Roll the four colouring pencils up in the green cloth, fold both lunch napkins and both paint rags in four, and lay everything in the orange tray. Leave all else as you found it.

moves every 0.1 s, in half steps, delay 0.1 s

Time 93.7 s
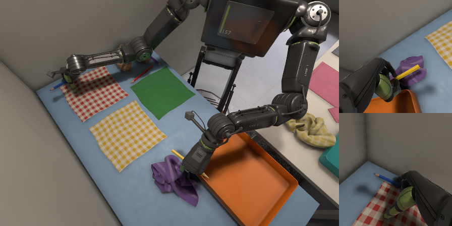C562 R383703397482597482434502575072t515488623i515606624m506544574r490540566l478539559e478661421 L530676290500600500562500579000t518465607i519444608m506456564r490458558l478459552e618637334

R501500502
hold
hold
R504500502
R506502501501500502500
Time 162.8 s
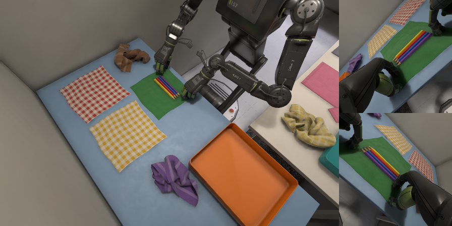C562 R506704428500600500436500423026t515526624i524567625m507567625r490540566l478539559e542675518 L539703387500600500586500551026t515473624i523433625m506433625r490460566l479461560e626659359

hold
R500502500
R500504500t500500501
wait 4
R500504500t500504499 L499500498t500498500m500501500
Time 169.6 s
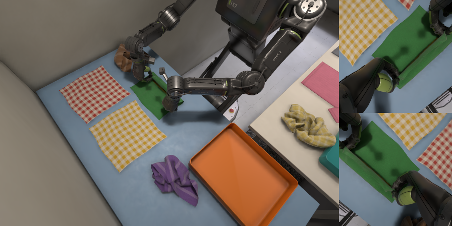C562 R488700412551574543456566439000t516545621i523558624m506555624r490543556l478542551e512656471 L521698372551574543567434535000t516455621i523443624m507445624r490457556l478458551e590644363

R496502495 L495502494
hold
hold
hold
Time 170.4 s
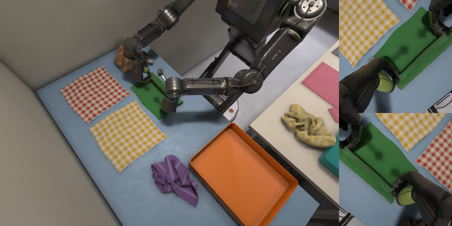C562 R487699411551575543456566439000t516545621i523558624m506556623r490542557l478542552e511654470 L520698371551574543567434535000t516456621i523443624m506445623r490458557l478459552e588642364

R496490498t499481503i501511501m500512502l501498506 L500490497t499519503i501488501r500502507
R493492501r500500502 L502490493i500493501m500493501l500500503
R487492503i500502500r500500502l500500503 L504492483t500504501r500500502
R481494508r500500502 L507494476r500500502l500500502
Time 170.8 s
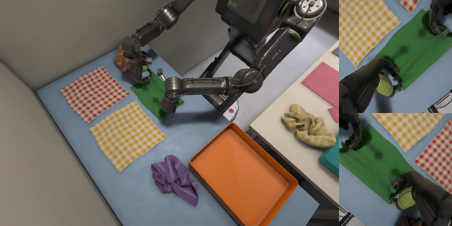C562 R485698411551574543456566439029t515525624i524569625m506569625r490541562l479539558e510653469 L519697370551574543567434535029t515475624i524431625m506431626r490460565l478460557e588641364

R475494513r500500502 L508494472
R471492518r500500502 L513492469l501500502
R469488523 L519488466
R473484524 L522484469
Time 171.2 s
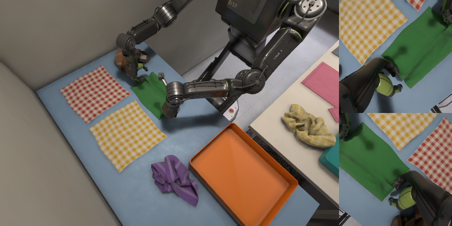C562 R479697414551574543456566439031t515524624i524569625m506569625r490541565l478539560e508650470 L521696363551574543567434535030t515475625i524430626m506431626r490460566l479461559e589640362

R485478520 L519480479e512488483
R493476514 L514478489
L507484496
R501494502
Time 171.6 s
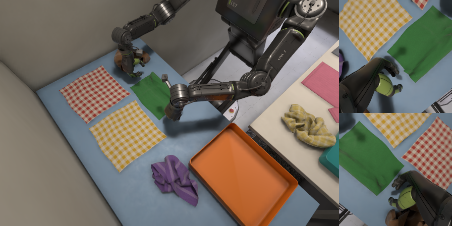C562 R475693417551575543456565439031t515524624i524569625m506569625r490541565l478539560e505648472 L524692359551574543567434535030t515475625i524430626m506431626r490460566l479461559e592638358

hold
hold
R502498496497500505500m500499500 L496498501497500505500t500498500i500501500m500501500
R500498490492500512500t500505499i500498500m500497499 L488498502490500510500t500493498i500503499m500503499r500500499
R497500484487500516500t500503500m500498500 L481500502487500516500t500498500i500501500m500501500
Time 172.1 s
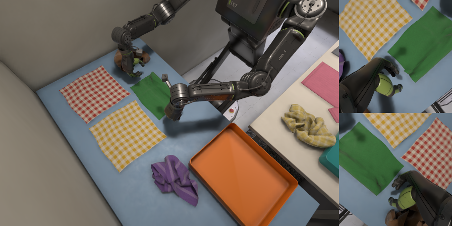C562 R475693417550576542455564438030t515524624i524569625m506569625r490541565l478539560e505649472 L524692359550576543568436535029t515475625i524431626m506431626r490460566l479461559e592638358

R498502478482500520500t500506499i500497499m500497499l501500499 L476502502482500520500i500502500m500501500
R495502475482500522500t500499500i499500500m500501500l501500500 L473504502479500522500
R495502475482500522500t500505499i500497500m500497499l500500499 L473504502481500524500t500501500i500501500
R497502477479500522500t500498501i500502501m500501501l500500501 L472502500482500522500
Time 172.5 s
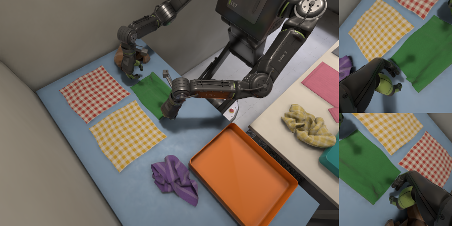C562 R473694412538586533446550432023t515529624i524567625m506566625r490541565l479539559e507652476 L518693358538587532576451542025t515473625i524433625m506433625r490460566l479461559e595640357

R497502477479500522500t500503500i500499500m500498500l500500499 L473502502482500522500
R495502475482500522500t500497501i500501500m500501501l500500501 L473504502481500524500
R497504474482500522500m500501500 L474504500481500524500
R498504476479500522500 L474504500481500521500
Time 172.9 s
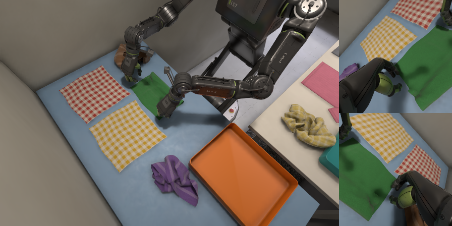C562 R471695406523595520440530426022t515529624i523567625m506566625r490541565l479539559e510657480 L510694358522596519583471548025t515473624i524433625m506433625r490460566l479461559e597643358

R498504478479500522500 L476504502481500521500
R497502484481500524500 L480504504481500524500
R500502487484500521500 L484502503482500522500e513512500
R500502490489500512500 L490502500490500513500
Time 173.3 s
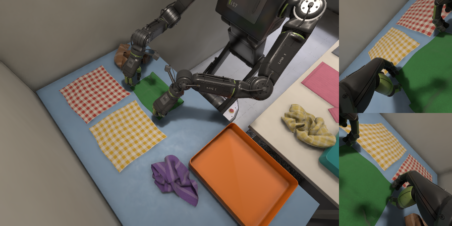C562 R469697400505600505437507423025t515527625i524567625m506567625r490541566l478539560e514662484 L504696358506600505586492551025t515473624i524433625m506433625r490460566l479461559e599647359

R499506493 L493506501497500505500
R499508493498500501500 L494508502
R501510494 L496510501
R502508499 L499510498
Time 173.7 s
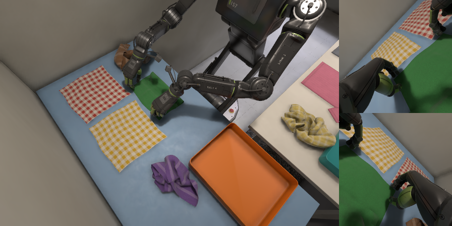C562 R469698398500600500437500423025t515527625i524567625m506567625r490541566l478539560e516664485 L501697358500600500586500551025t515473624i524433625m506433625r490460566l479461559e600647359

R503510500 L501510502
R503510500 L501510502
R503510500 L503510500
R502510499 L503510500
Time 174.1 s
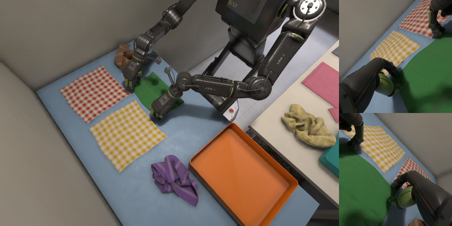C562 R469701398500600500437500423025t515527625i524567625m506567625r490541566l478539560e517664484 L501700357500600500586500551025t515473624i524433625m506433625r490460566l479461559e599648360

R502510499 L503510500
R501506502 L501506502
R501504502 L501504502
hold
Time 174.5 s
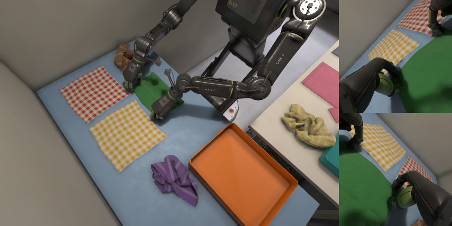C562 R469704397500600500437500423025t515527625i524567625m506567625r490541566l478539560e517664484 L501702357500600500586500551025t515473624i524433625m506433625r490460566l479461559e599649361

hold
hold
R504500502t500501500 L504502502t500499500
R507500505t500508498i500497499m500497499l501500499 L507500502t501492498i500503499m500503499
R505500506t501514496i499494498m500494498r500500497l501500497 L508500504t501486497i499506499m500506498r500500497l500500497
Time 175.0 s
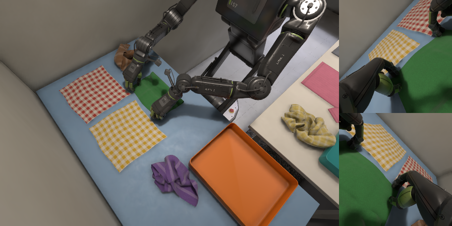C562 R469704398500600500437500423025t515527625i524567625m506567625r490541566l478539560e517665484 L501702357499600500586500551025t515473624i524434625m506433625r490460566l479461559e599649361

R505500506t502517495i499492498m499492497 L509500505t502484495i499508498m500508497
R505498506r500500497l501500497 L508500504t501488496m500506498r500500497
R507496505r500500497l501500497 L508498504i500505499m500504499r500500497l501499498
R507496505i500498500m500498500 L508498504l501499498
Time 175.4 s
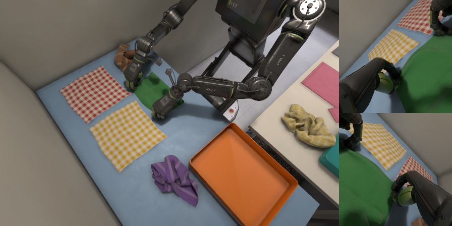C562 R469704399500600500437500423000t516544620i523559623m506559622r490541563l479539557e518665486 L502703358500600500586500551001t517457620i523441623m506441623r490460563l478460556e600650361

R505498506t498491505i501502502m501501503r500500504l499500504 L508498504t500498500m500502500r500500497l501499498
R505498506i501502502 L507498502t500497500i499503500m500503500r500499497l500500498
R505496506t499495504i501500502m500499502 L505498503l500500498
R505498506t500502501i500497501m500496501 L508498504t500496499i499504499m500503499r500499497l500500498
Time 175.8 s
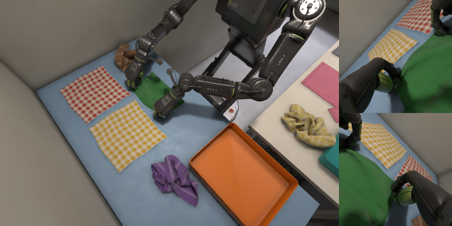C562 R470704400500600500437500423006t515539623i523560625m506559625r490540565l478539559e518666487 L503703359500600500586500551000t516455620i523443624m506444622r490460559l479459554e601650361

R507500505t500504500i500495500m500496500 L508498504t500495499i500505499m500504499l500499498
R505500503t500505500i500494500m500495500 Lr500499498
Rt500505500i500494500m500495500
Rt500505500i500494500m500495500 Lt501493498i499505498m500505498r499498499
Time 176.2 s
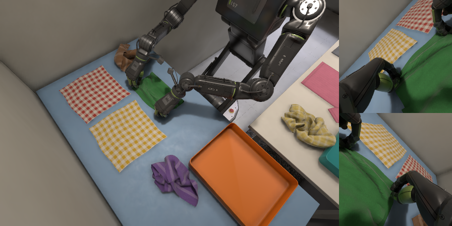C562 R471704401500600500437499423000t515542624i524556626m506555625r490541566l478539560e519666488 L504703359500600500586500551000t516455621i523444624m506444623r490459556l478459551e602651360

Ri500493499m500494500
Ri500494498m500494499 Li499506498
Rt500507497i498494498m500496498l501500499 Lm499505498
Rt501516494i497493497m499494496r500500497l501500497
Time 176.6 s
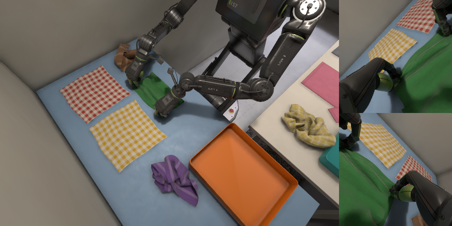C562 R471704401500600500437499423000t515543625i525549625m506550626r490541566l478539560e518666488 L504703359500600500586500551000t516455621i523444624m507445624r490457556l478458551e602651360

Rt502521492i497492497m499492495 Lt500492497m499506498
Ri497491496r500500497l501500497 Li499506498
Rr500500497l501501497
Li499506498
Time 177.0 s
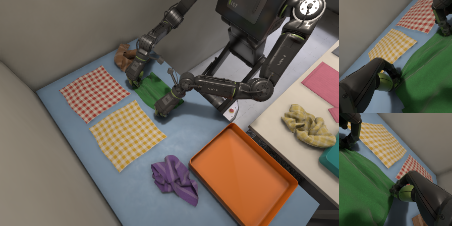C562 R471704401500600500437500423000t515545625i524549625m507549625r490540563l479539557e519666488 L504703359500600500586500551000t516455622i523445624m506446624r490457556l478458551e602651360

Rr500500497l500500498
R502492499r500500497l500500498 Lt500491496
R502486499t501518493 Lm500505498
R501482494t501509496i498497498m499498497r500500501l500500501
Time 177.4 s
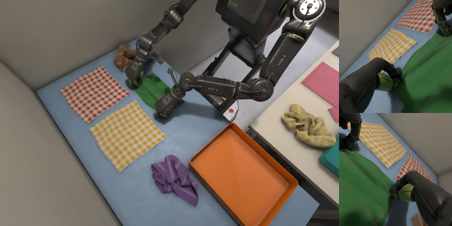C562 R471704401500600500437500423000t516545625i524550625m507549625r490540559l479540554e518666488 L504703359500600500586500551000t516455622i523446624m506446624r490457556l478458551e602651360

R502484493t500493500i500509501m499509500r500499503
R502490490t499482500i500515500m500516500r500500506l500499505 Li499506498
R504496489t499481500i501511499m501516500
R504498492i500510500m500510501l500500504
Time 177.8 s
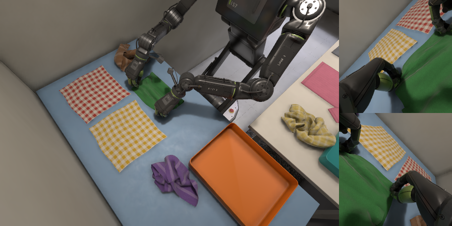C562 R471701399500600500437500423004t516539624i524558626m507558625r491540562l479539556e518665486 L504703359500600500586500551000t516455622i524446624m506446624r490457556l478458551e602651360

R505500493r500500502
R505502496i499504500m499501500
R502504499
R501506502
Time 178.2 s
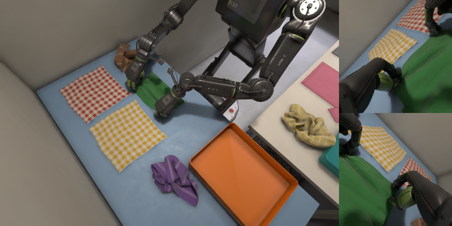C562 R472702397500600500437500423026t515526624i524567626m507568626r491540565l479539559e518665485 L504703359500600500586500551000t516454621i524447624m506447624r490457556l478458551e602651360

R501506502
R503506500
R503506500
R501504502
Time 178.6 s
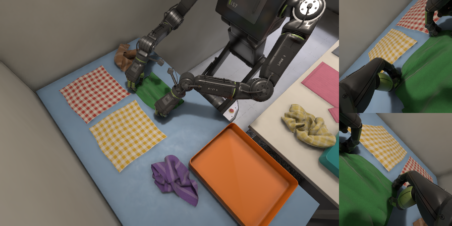C562 R472703398500600500437500423027t515526624i524568625m506568625r491540566l479539559e518666485 L504703359500600500586500551000t516454621i524447624m506447624r490457556l478458551e602651360

R501502502
hold
hold
R503502503t501503500i500499500m500499500
R504502505t501510498i500496499m500496499r499501498l500500498
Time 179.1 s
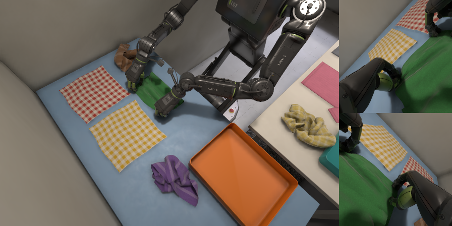C562 R472704397500600500437500423027t515526624i524568625m506568625r491540566l479539559e519666485 L504703359500600500586500551000t516454621i524447624m506447624r490457556l478458551e602651360

R505502506t502516496i499493498m500493498r500500497l501500497
R505502506t502515496i499493499m500493498r500500497
R505500506t501510497i499495499m500495498r500500497l501501497
R505498506t500505499i500496500m500496499r500500497
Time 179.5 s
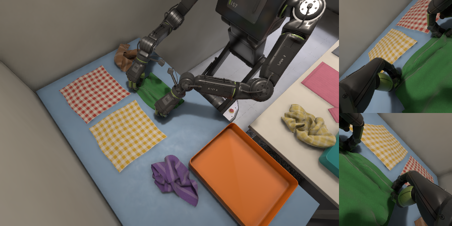C562 R472704398500600500437500423004t517542620i523561624m506560623r490540563l479539557e519666486 L504703359500600500586500551000t516454621i524447624m506447624r490457556l478458551e602651360

R505498506t500503499i500497499r500500497l500500498
R505498506t500503500i500497500m500497500r500500497l500500498
R505498506i500497500m500497500l500500498
R504498505t500503500i500497500r500501498l500501498
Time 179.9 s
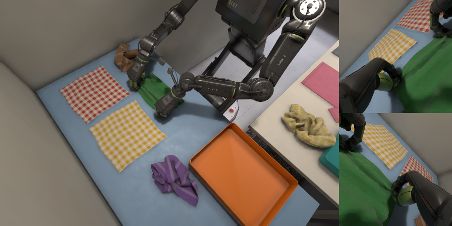C562 R473704400500600500437500423000t517545620i523558624m506557623r490540559l479540554e519667487 L504703359500600500586500551000t516454621i524447624m506447624r490457556l478458551e602651360

R504500505t500505499i500495499m500497500l500501498
R507500505i499495499m500496499r499501498
Rt500506498r499501499l500501499
Rt500507497i499494498m499495498
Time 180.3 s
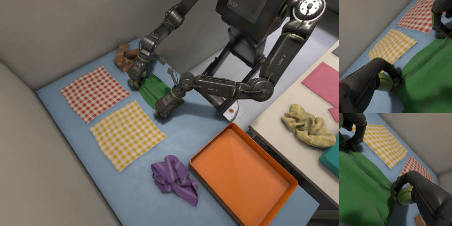C562 R474704400500600499437499423000t517545621i523557624m506555623r490541557l478541551e520667488 L504703359500600500586500551000t516454621i524447624m506447624r490457556l478458551e602651360

R501500502r500502499
hold
hold
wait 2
R503492503498500501500 L505492503497500503500
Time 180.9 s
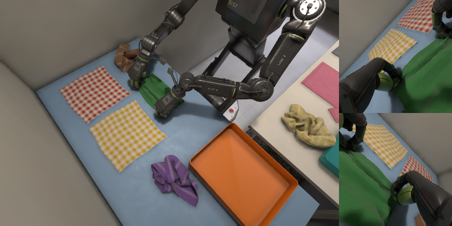C562 R474704400500600500437500423000t517545621i523557624m506554623r490543556l478542551e520667488 L504703359500600500586500551000t516454621i524447624m506447624r490457556l478458551e602651360

R504484505497500505500 L508484506495500504500
R507472505494500508500 L512476511494500508500
R512468508490500510500 L517470514490500510500
R516466513490500513500 L520468515489500512500
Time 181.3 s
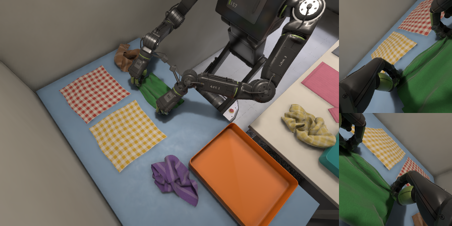C562 R475701401496600496437494423000t517545621i523556624m506554623r490543556l478542551e520668490 L506699361495600496586506550000t516453621i524447624m506448623r490457556l478458551e605651359

R520468515489500514500 L520468518489500514500
R521472516487500513500e512508537 L522472518490500513500t499505504i500502501m501501502r501503510l501503509
R522474518489500512500 L522474518490500513500
R525476521490500513500 L524478519489500512500t499503502i500503500m500502501e523506497
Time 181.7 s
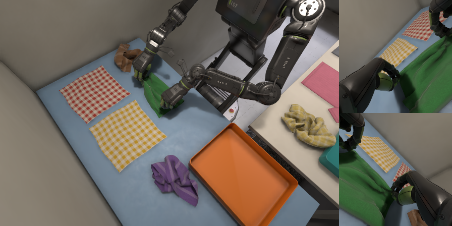C562 R478694404485598487438481424000t517545621i523556624m506554623r490543556l478542551e523670498 L510693364485598488585519549000t516455623i524446626m506448625r490459561l479461556e611653358

R526480523490500513500 L526482523489500512500t500498499i499505499m500503499l500500501e523506497
R525484521489500512500 L525484521489500512500t500496498m500503498r500500497l501500497
R516490513 L516490513t500498500m500502499
Lt499498500
